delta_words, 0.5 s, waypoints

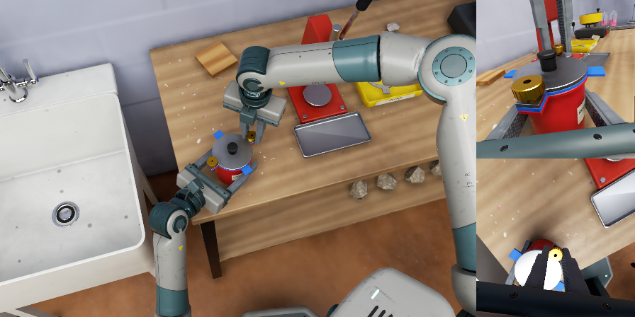R 40 931 522, 0 100 0, 92 0 -40, 24. L 6 1013 504, 61 26 75, 78 0 -63, 89. Base. Camera 1055, 1 90 44, 100 -1 0

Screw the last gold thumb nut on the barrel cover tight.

R up 1 near 1 cw 48 close 24 L right 0 tipaway 0 close 10 B500500500
